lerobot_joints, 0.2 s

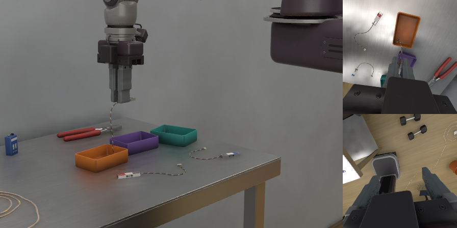R joints 16 14 25 104 0 38 -16, 405 -286 280, 0 0 -100, 0 -100 0, 94. L joints 14 43 23 85 -6 30 97, 472 304 144, -2 5 -100, 96 27 -1, 11. Torso joints 866. Camera -595 927 404, 79 -56 -24, -58 -81 -1
{"right_j1.pos": 15.9, "right_j2.pos": 13.7, "right_j3.pos": 24.6, "right_j4.pos": 104.0, "right_j5.pos": 0.0, "right_j6.pos": 37.8, "right_j7.pos": -15.8, "right_grip.pos": 100, "left_j1.pos": 14.1, "left_j2.pos": 42.8, "left_j3.pos": 23.4, "left_j4.pos": 84.8, "left_j5.pos": -5.8, "left_j6.pos": 29.6, "left_j7.pos": 96.5, "left_grip.pos": 12, "t1.pos": 866.4}

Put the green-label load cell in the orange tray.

{"right_j1.pos": 15.8, "right_j2.pos": 13.7, "right_j3.pos": 24.6, "right_j4.pos": 104.0, "right_j5.pos": -0.1, "right_j6.pos": 37.8, "right_j7.pos": -15.8, "right_grip.pos": 100, "left_j1.pos": 13.9, "left_j2.pos": 44.9, "left_j3.pos": 24.8, "left_j4.pos": 84.4, "left_j5.pos": -6.3, "left_j6.pos": 26.6, "left_j7.pos": 97.6, "left_grip.pos": 0, "t1.pos": 866.4}
